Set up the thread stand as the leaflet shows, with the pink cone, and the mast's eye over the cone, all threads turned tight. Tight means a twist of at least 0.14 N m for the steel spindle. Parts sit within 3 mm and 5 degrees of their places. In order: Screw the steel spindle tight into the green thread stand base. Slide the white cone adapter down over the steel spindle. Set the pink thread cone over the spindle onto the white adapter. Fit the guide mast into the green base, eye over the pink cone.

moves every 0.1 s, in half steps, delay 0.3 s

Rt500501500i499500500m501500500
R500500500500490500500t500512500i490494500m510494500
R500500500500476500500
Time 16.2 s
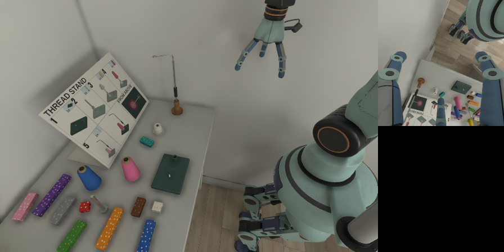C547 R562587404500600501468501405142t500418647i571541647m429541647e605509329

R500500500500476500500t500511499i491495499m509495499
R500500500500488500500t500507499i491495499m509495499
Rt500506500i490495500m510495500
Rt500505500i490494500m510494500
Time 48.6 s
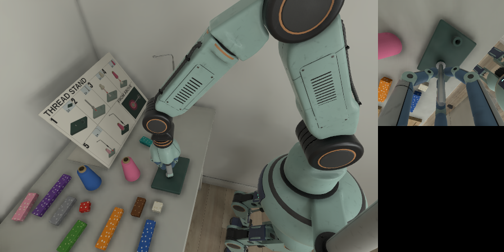C547 R481648337500600500597500477016t500484646i514508647m486508646e541523336

Rt500505500i495497500
R500500500501502498500t500499500m504498500
Rt500504498i495497497m504498498
R500502500500510500500t500510495i488493492m511494493
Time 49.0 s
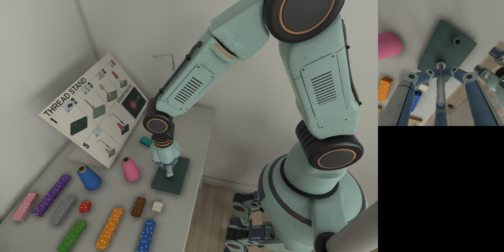C547 R481648337500600500597500477010t500487647i511507647m488506647e541523336

R500502500500548500500t500516492i482490488m517490489
R500500500500588500500t500515492i481489487m518490488
R500500500502606501500
R500500500502610501500m516489489
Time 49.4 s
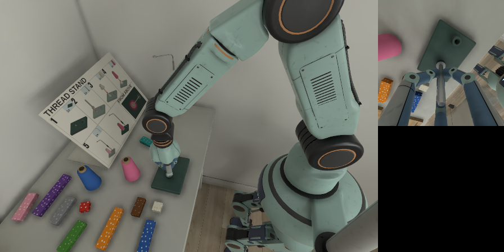C547 R481648337500600500596500473008t500488647i510506647m490506646e541523336

R500500500500610500500
R500500500500610500500i481491488
R500500500501612498500
R500500500501612498500
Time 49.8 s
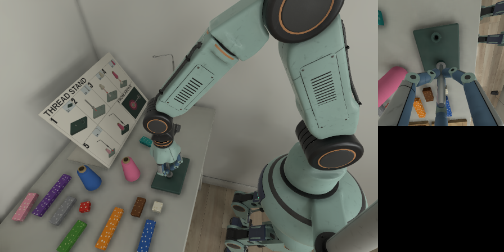C547 R481648337500600500553501415006t500489646i510505646m491506646e541523336

R500500500500612500500
R500500500500610500500
R500500500500610500500
R500500500501612498500
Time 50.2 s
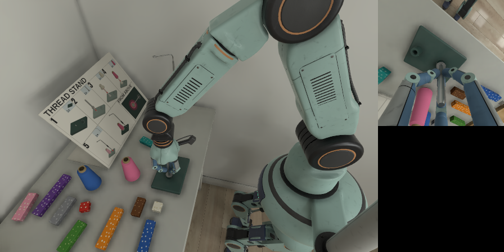C547 R481648337500600500473500404006t500489646i510505646m491506646e541523336

R500500500501608498500m516488489
R500500500502610501500
R500500500502610501500
R500500500500610500500
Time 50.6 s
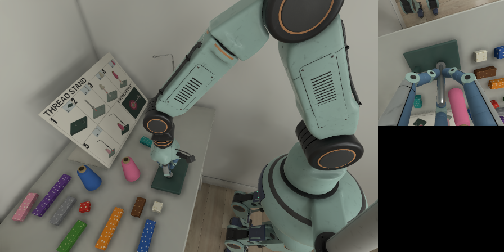C547 R481648337500600500406500465006t500489646i510505646m491506646e541523336

R500500500500610500500
R500500500500612500500
R500500500500612500500
R500500500501610498500i481491488m515487489
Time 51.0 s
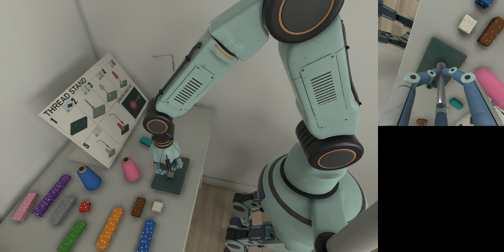C547 R481648337500600500407500536006t500489646i510505646m491506646e541523336

R500500500501612498500
R500500500502610501500
R500500500502608501500
R500500500500610500500
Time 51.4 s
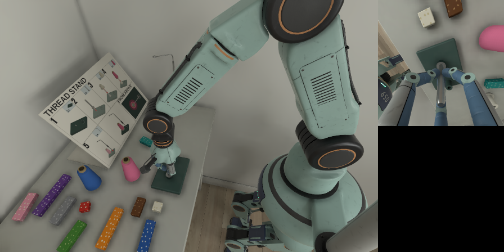C547 R481648337500600500464500593006t500489646i510505646m490506646e541523336

R500500500500610500500
R500500500501610498500
R500500500501610498500
R500500500502602501500
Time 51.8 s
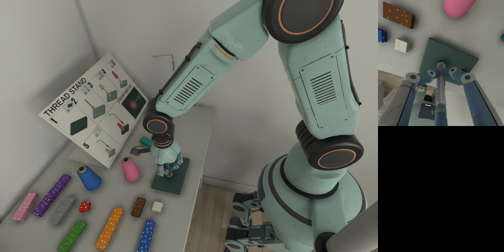C547 R481648337500600500545500589006t500489646i510505646m490506646e541523336

R500500500502564501500
R500500500500524500500
hold
hold
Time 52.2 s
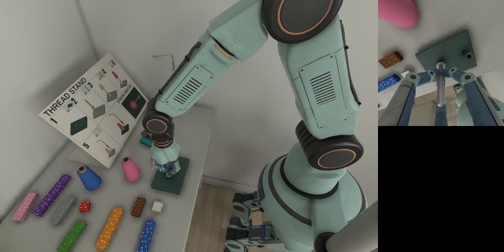C547 R481648337500600500596500529006t500489646i510505646m490506646e541523336

Rt500507497i490496495m508493495
R500500500500498500500t500501500i499500500m501500500
Rt500498500i502501500m498501500
R500502500500490500500t500496500i504502500m497502500
R500506500500452500500t500493499i506503499m494503499
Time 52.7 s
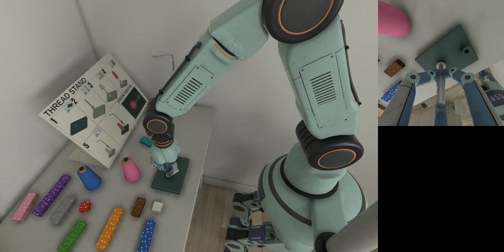C547 R481648337500600500598500518007t500489646i510506646m490506646e541523336

R500508500500412500500t500493500i506503500m494503500
R500510500500394500500t500496500i503502500m496502500
R500510500498390499500
R500510500498390499500
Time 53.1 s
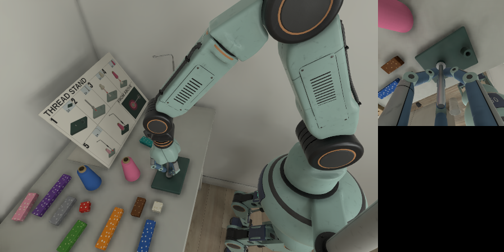C547 R481649337500600500594500534014t500485646i513507646m487508646e540523336

R500510500499390502500
R500510500499388502500
R500510500500390500500
R500510500498392499500
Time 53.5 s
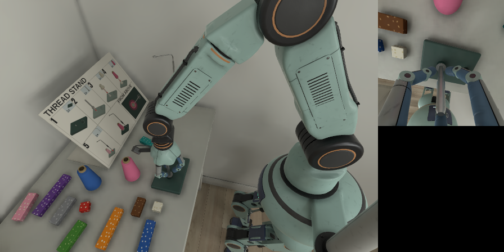C547 R481651337501600500540500592022t500481647i516509646m483510646e539524336

R500510500498388499500
R500510500500388500500
R500510500499390502500
R500510500497390501500
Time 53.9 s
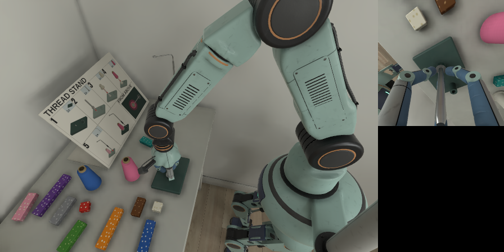C547 R481653337500600500459500591022t500481647i516509646m483510646e538525336

R502510501498398499500
R500512500500436500500
R500514500
R500516500
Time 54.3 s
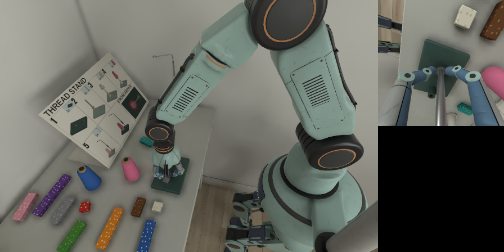C547 R481655337500600500405500530022t500481647i516509646m483510646e536526336

R500516500
hold
R502516501
hold
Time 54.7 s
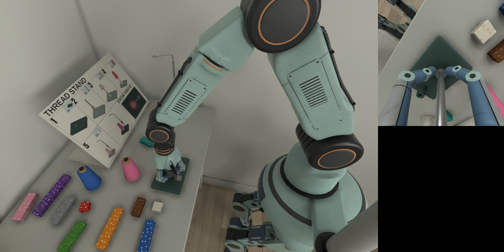C547 R480658337499600500400499502022t500481647i516509646m483510646e535527336

R502516501501500498500t500501500
hold
hold
Rm503498500
R500518500
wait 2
R502520501501504498500t500506498i493496497m506497497
R502520501501510498500
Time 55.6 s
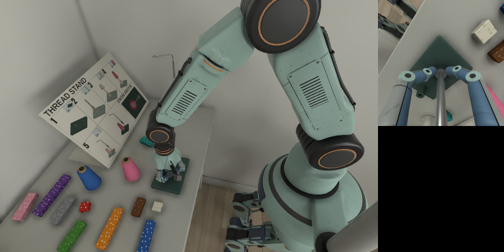C547 R480658337499600500400499502021t500481647i517509646m485509646e535527336

R503518499501544498500i493496497m506497497
R500520500501582498500t500505498
R500520500501600498500
R500520500501604498500
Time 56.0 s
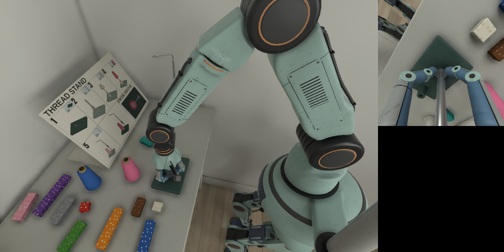C547 R480658338499600500400499509018t500482646i515508646m487508645e535527336

R500520500501604498500
R500518500501604498500
R500518500501606498500
R500520500501604498500
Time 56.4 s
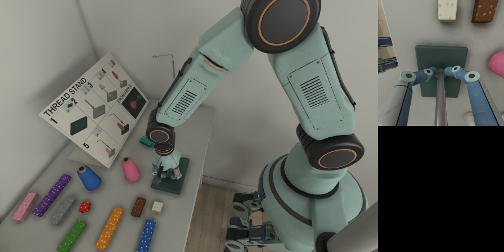C547 R480658338500600500431500573017t500483646i515508646m487508645e534527336

R500520500501602498500
R500518500501598498500
R500518500501572498500
R500520500499542497500
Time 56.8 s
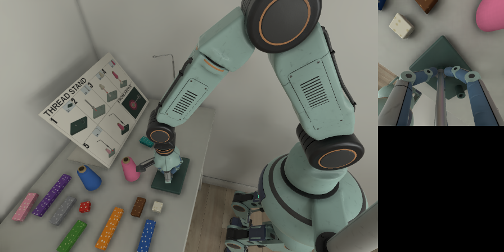C547 R481658338499600500501500600017t500483646i515508646m487508645e535527336

R501520498499528497500
R500520500501526498500
R500520500501526498500
R500520500499526497500
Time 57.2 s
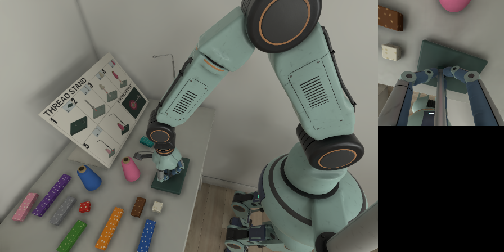C547 R481658338499600500545500589015t500485645i514506645m489511645e535527336

R500520500499524497500t500503499i494499498m504493498
R500520500501524498500t500504499i493499498m505492497
R500520500501526498500t500504498i492498497m506491496
R501520498499526497500t500504498i491498496m507490495
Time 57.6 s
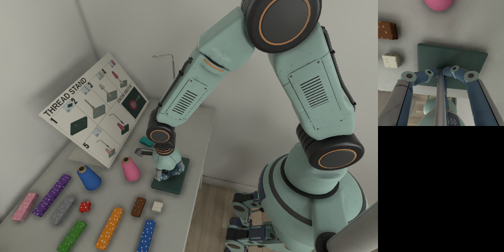C547 R481658338499600500561501579014t500486645i514505644m489512645e535527336

R501520498499526497500t500505498i490498496m508489495
R500520500501526498500t500506498i488497495m508489494
R500520500501526498500t500506497i487497494m509488493
R500520500499526497500t500507497i486497494m510487493
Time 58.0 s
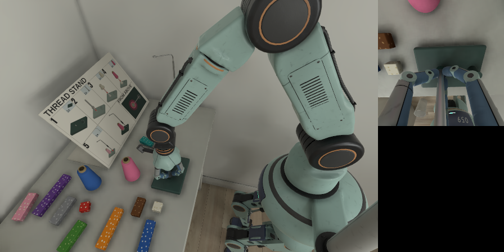C547 R481658338499600500573501569013t500487644i514504644m490512645e535527336

R500520500499526497500t500508496i485496492m511486492
R500520500501524498500
R500520500501516498500t500509495i483496491m512485490
hold
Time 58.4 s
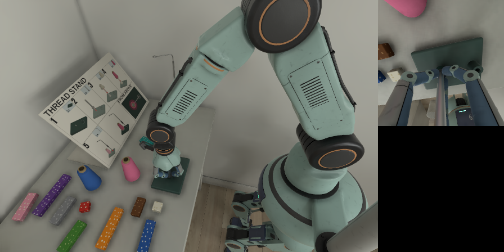C547 R481658338499600500584501555013t500487644i515503644m491513645e535527336

hold
Rt500509496i484495492m512486491
Rt500505498i489497495m507489494
Rt500497501i498503499m498494499
Rt500491503i504506502m491499502
Rt500490503i506507502m489499502
Rt500488504i506508503m488499503
Rt500488505i503506502m492499502
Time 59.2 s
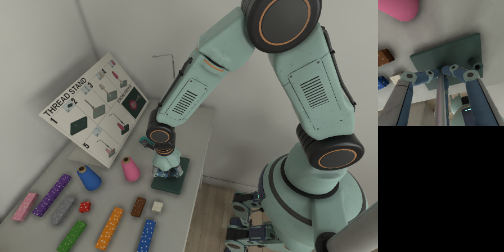C547 R481658337499600500588500548013t500487643i515502644m492513645e535527336

Rt500496502i500503501m498499501
Rt500501500i499501500
Rt500503499
hold
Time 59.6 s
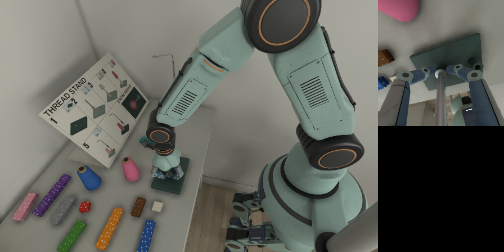C547 R480658338499600500588501547030t500476647i520510647m480511647e535527336

Rm501500499
hold
R500514500t500495500i504502500m496503500
R500490500t500484500i514508500m485509500
R500458500m486508500
R501424498
R501404498
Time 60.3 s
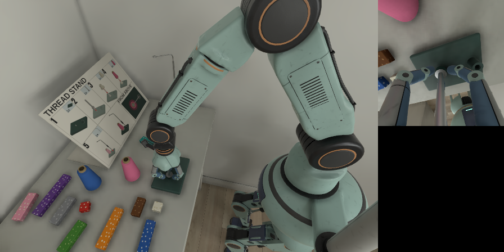C547 R481657338499600500588500547033t500475647i521512647m479512647e535527336

R500404500
R499414504
R491430524
R484450549
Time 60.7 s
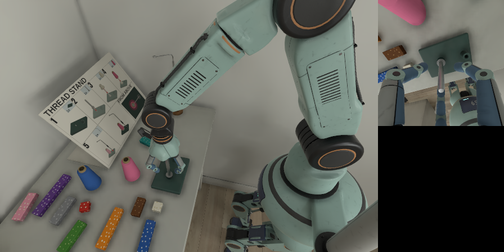C547 R481640337500600500588500547060t500462647i533519647m467519647e544521335

R477476575
R471498590
R469516595500500500500
R472528594
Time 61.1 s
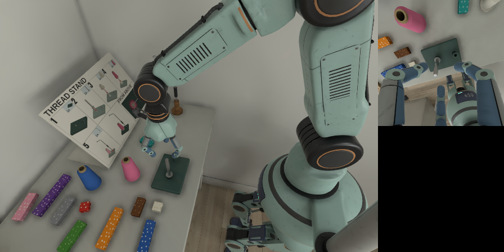C547 R478626347500600500588500547061t500462647i533519647m467519647e551517338

R472536592
R472544588
R473550586
R473556584
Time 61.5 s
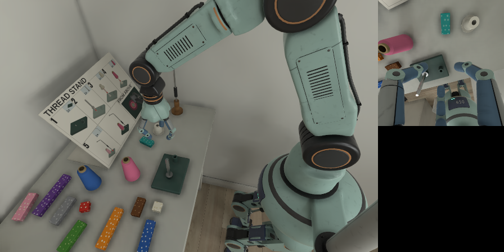C547 R472631365500600500588500547061t500462647i534519647m467519647e544522343

R476556583
R477554579
R481544563
R485534548
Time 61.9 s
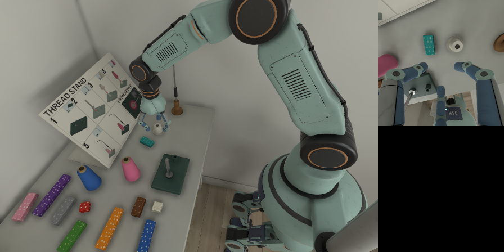C547 R466642384501600500588500547061t500462647i534519647m467519647e534531353

R493520525
R497506508
hold
hold
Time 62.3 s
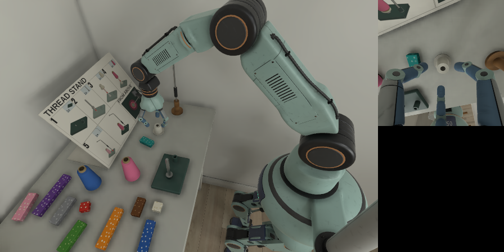C547 R463650397501600500588499547061t500462647i534519647m467519647e527541361

R504520500t500506500i495497500m504498500
R507540498
R504546500t500506500i495497500m504498500
R502538501t500506500i495497500m504498500
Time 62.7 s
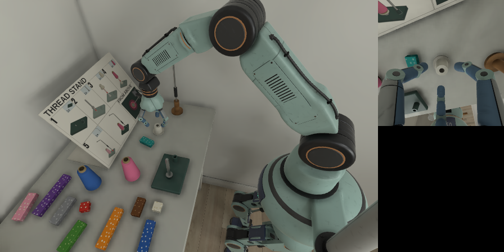C547 R463651397500600500588500547061t500462647i533519647m467519647e527541362

R502522501t500506500i495497500m504498500
Rt500506500i495497500m504498500
Rt500506500i495497500m504497500
Rt500506500i495497500m504497500
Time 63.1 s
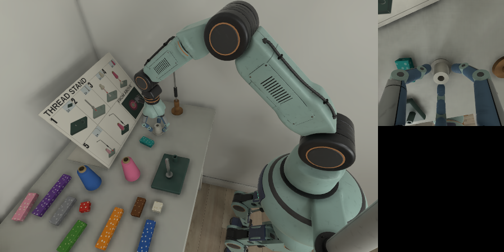C547 R464660397500600500588500547047t500470647i527516647m472517646e524545363

Rt500506500i495497500m504497500
R500502500t500506500i495497500m504498500
Rt500506499i495497499m504498500
Rt500502499i498499499m501500500
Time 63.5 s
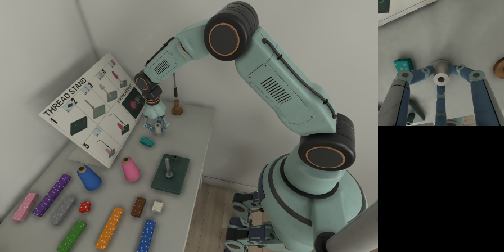C547 R464660397500600500588500547034t500477647i522512647m476514646e524545363

Rt500505497i493496496m506496497
Rt500509496i488493494m512493495
Rt500511495i485491492m515491493
Ri486492493
R500494500
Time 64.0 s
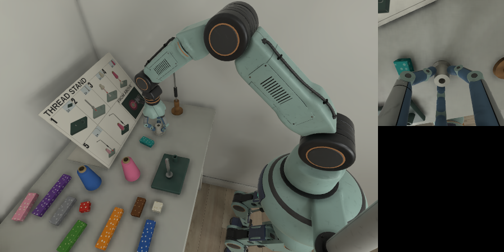C547 R464660397500600500588500547029t500481647i519511647m478513647e524545363

R500472500
R501446496m514492494
R504426482
R509420465
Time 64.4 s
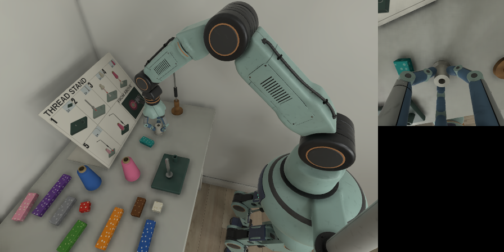C547 R464660397500600500588500547026t500482646i519510646m479512646e524545363

R516426446
R520436429
R524448417
R526456414i486494494
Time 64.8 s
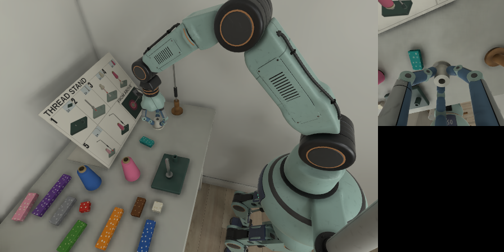C547 R465645394500600501588500547026t500482646i519510646m479512646e530537359

R525462409
R526466407
R528470408
R528474408
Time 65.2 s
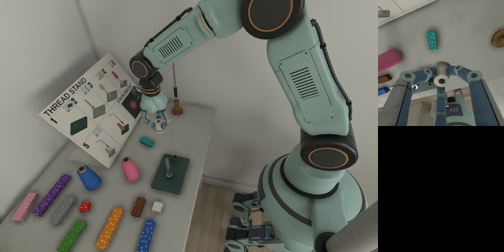C547 R470632374500600501588500547026t500482646i518510646m479512646e542524346

R528480406
R527486410
R522492423
R516498444
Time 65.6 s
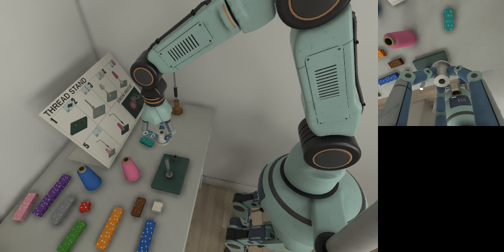C547 R476626353500600501588500547026t500482646i518511646m479512646e551518338

R509502469
hold
hold
hold
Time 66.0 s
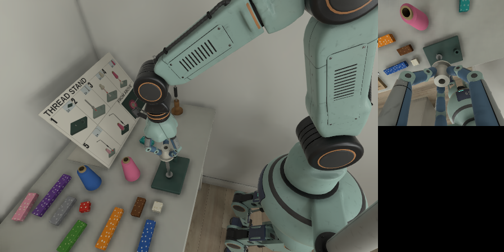C547 R480625338500600501588500547026t500482646i518511646m479512646e554516335

R496502500497500497500
R494504500m515493493
R494506500
R497508501498500499500
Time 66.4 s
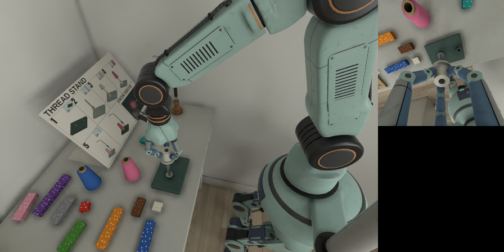C547 R481625338500600500588500547026t500482646i518511646m479512646e554516335

R500510500
R500514500
R500532500
R500550500
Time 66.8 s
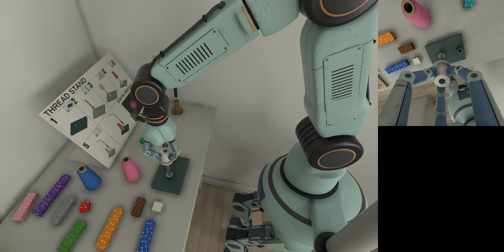C547 R480626338502600498588499547026t500482646i518511646m479512646e552517335

R500566500
R502572501
R501572503
R499564502
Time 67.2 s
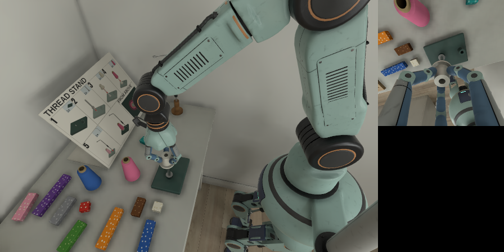C547 R480633338502600498588499547026t500482646i519511646m479512646e548519335

R500548500
R500532500t500507497i487496495m513494494
R500514500t500506498i489497496m511495495
hold
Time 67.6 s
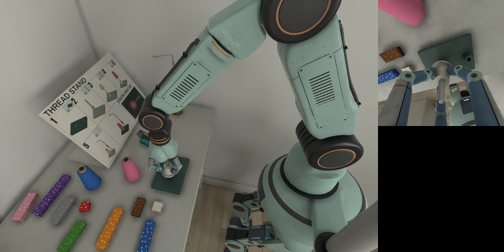C547 R480648338502600498588499547026t500482646i518511646m479512646e539524336

Rt500507497i488495495m513493494
R500502500t500508497i487494495m514493494
Rt500507497i490496496m511494495
Rt500502499i497499499m504498499
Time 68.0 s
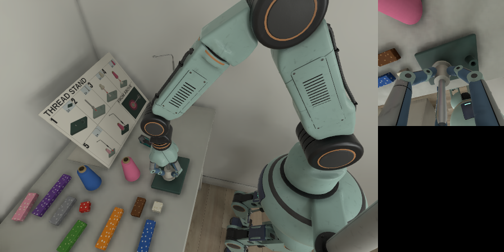C547 R480652338502600498588499547027t500482646i518511646m478512646e537525336

Rt500499500i501501500m499501500
Rt500496500i503502500m497502500
Rt500495500i504503500m496503500
R500500500t500480500i515508500m485509500
Rt500476500i519510500m482510500
Rt500481500i516508500m488507500
Rm495503500
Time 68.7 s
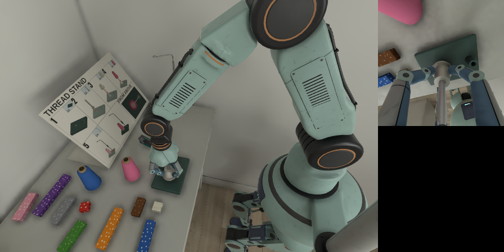C547 R480653338502600498588499547036t500477646i522513646m475515646e537525336

Ri503502500
hold
hold
hold
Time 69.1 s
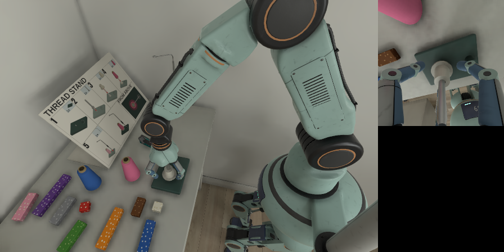C547 R480653338502600498588499547074t500455647i539523647m461523647e537525336

hold
R500494500
R500474500
R500450500
R500426500
R498414499
R494420500
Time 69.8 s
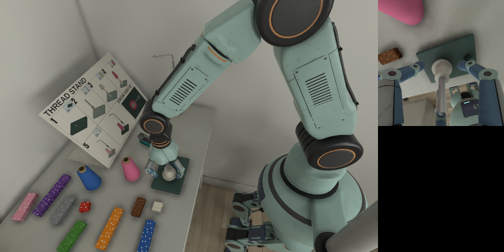C547 R479649338502600498588499547074t500455647i539523647m461523647e538524336

R481436499
R455454500502500501500
R428468503
R413490504
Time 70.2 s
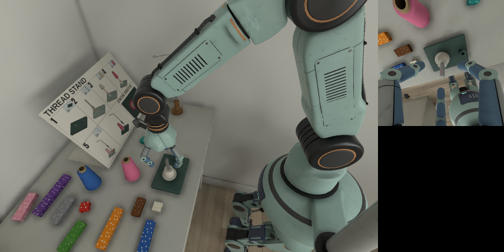C547 R479631338501600498588500547074t500455647i539523647m461523647e548519335

R408508507502500501500
R410524507
R416532507501500503500
R431532509
